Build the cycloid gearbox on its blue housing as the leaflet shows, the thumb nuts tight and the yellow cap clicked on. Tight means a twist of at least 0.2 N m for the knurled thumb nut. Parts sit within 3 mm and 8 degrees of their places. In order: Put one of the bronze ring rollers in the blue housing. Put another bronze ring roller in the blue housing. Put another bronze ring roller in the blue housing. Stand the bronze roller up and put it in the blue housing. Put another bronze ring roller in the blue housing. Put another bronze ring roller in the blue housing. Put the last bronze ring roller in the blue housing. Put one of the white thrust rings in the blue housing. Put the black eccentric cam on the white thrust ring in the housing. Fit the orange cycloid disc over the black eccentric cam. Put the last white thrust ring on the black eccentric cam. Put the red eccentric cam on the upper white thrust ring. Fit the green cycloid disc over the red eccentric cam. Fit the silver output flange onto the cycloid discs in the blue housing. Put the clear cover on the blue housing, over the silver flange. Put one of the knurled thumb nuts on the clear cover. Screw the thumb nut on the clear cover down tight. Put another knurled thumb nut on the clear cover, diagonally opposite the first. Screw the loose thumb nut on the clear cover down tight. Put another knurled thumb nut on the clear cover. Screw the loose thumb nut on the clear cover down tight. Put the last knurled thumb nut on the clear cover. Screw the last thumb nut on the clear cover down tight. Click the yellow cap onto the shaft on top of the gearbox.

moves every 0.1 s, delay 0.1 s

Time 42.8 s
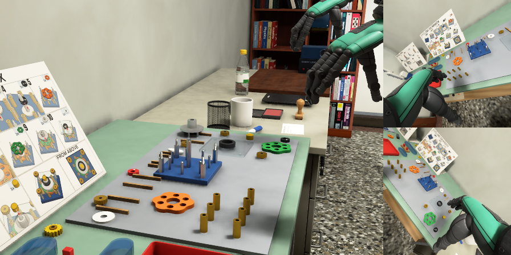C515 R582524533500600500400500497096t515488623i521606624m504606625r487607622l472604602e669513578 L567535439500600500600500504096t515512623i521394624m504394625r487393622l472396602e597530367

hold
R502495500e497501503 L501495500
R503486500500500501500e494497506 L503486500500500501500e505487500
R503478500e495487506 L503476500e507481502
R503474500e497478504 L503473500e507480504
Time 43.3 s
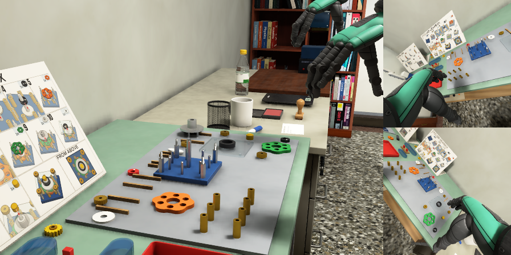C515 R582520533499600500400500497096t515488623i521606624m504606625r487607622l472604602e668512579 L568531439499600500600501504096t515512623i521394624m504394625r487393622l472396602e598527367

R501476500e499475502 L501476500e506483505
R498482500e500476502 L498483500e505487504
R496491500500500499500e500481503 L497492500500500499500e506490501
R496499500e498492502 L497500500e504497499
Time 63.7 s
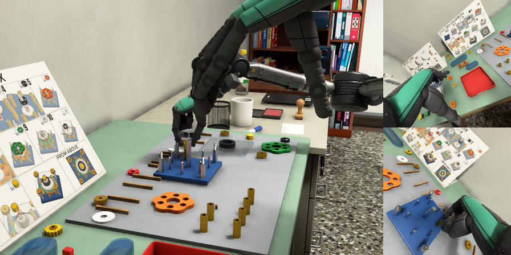C515 R498577507494600499400494494005t515534624i515562625m507545563r490543556l478542551e604552531 L518520359500600500598500479096t515512623i521394624m504394625r487393622l472396602e573521292

R503456496t500498500m500498504r500499504l500499503
R506466491t500496500i500502500m500499508r500498507l501497504
R513484480500500499500t500493500i499505500l501499505
R520500469r500500504
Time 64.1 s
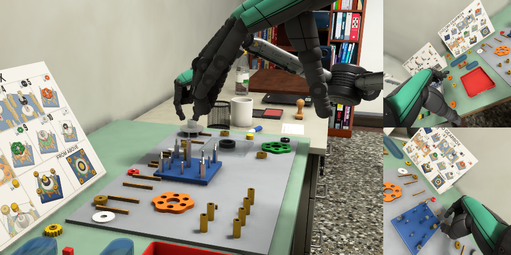C515 R500561504494600499400494495007t515531624i516564625m507543569r490541561l478539555e601547531 L518520358500600500598500479096t515512623i521394624m504394625r487393622l472396602e573521292

R525510462501501498500m500500502r500500502l500500503
R527513458i500501500m499500502r500500502
R527514456m499500502l500500502
R527514456500500498500m500500502r500500502e498511496
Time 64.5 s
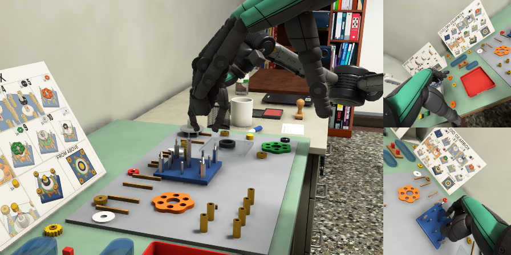C515 R510565487496600500400496495015t515526624i515568625m506543572r490541564l478539558e603549532 L518520358500600500598500479096t515512623i521394624m504394625r487393622l472396602e573521292

R528514456r500499501e494512493
R527514456500501498500m500500501r500499501
R527514457
R526514459500500498500
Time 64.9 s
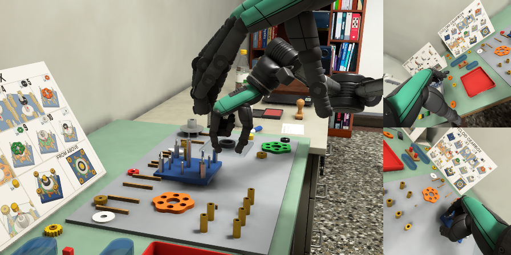C515 R522571468498600500400498497015t515526624i515568625m506543574r490540566l478539559e601553530 L518520358500600500598500479096t515512623i521394624m504394625r487393622l472396602e573521292

R522513465500500498500
R517513473
R511514484
R506513492
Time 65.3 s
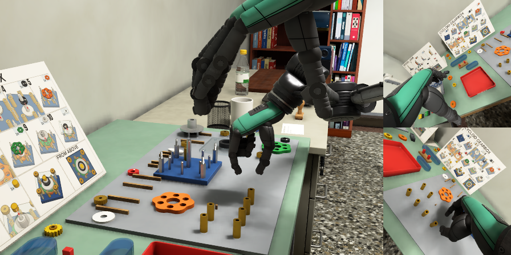C515 R531578454499600500400499497015t515526624i515568625m506543574r490540566l478539559e596559525 L518520358500600500598500479096t515512623i521394624m504394625r487393622l472396602e573521292

R502508497
hold
hold
hold
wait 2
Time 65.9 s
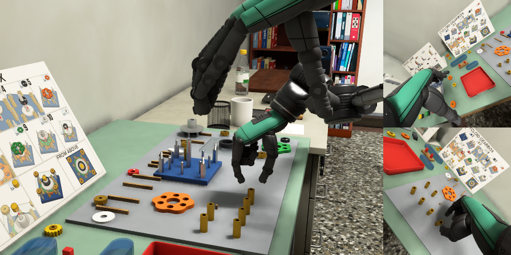C515 R531580453500600500400500497015t515526624i515568625m506543574r490540566l478539559e597559525 L518520358500600500598500479096t515512623i521394624m504394625r487393622l472396602e573521292

hold
R500508501501500500500
R500516501
R500517500
R500513500
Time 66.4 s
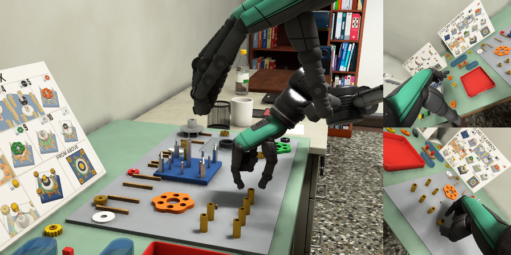C515 R531584454500600501400500497015t515526624i515568625m506543574r490540566l478539559e598560525 L518520358500600500598500479096t515512623i521394624m504394625r487393622l472396602e573521292

R501507500
R501503500
hold
hold
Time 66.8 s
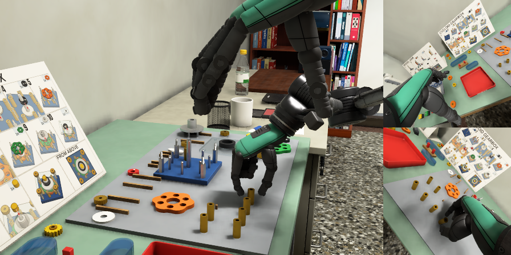C515 R531587454500600500400500497015t515526624i515568625m506543574r490540566l478539559e599561525 L518520358500600500598500479096t515512623i521394624m504394625r487393622l472396602e573521292

Rt500502500i500497500
Rt500504500i500495500
Rt500504500
Rt500504500i500495500
Rt500504500i500495500
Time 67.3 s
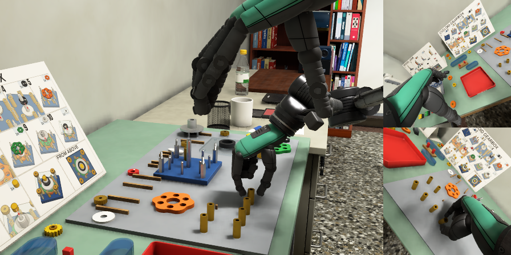C515 R531587454500600500400500497009t515529624i515564625m506543574r490540566l478539559e599561525 L518520358500600500598500479096t515512623i521394624m504394625r487393622l472396602e573521292

Ri501495500
Rt500503500i501494500
Rt500504500i501494500
Rt500499500i500498499
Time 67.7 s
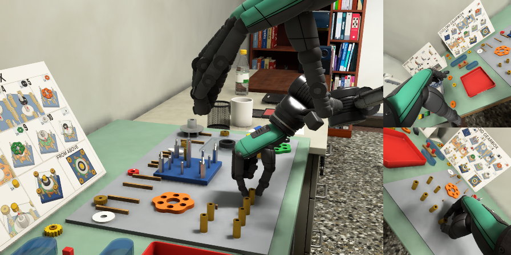C515 R531587454500600500400500497004t515532624i516559626m506543574r490540566l478539559e599561525 L518520358500600500598500479096t515512623i521394624m504394625r487393622l472396602e573521292

Rt501505498i501494497m500500499
Rt501511496i502489495m500500497r500500497l501500498
Rt501516495i502485495
Ri502486495m500500497r500500497l501500497
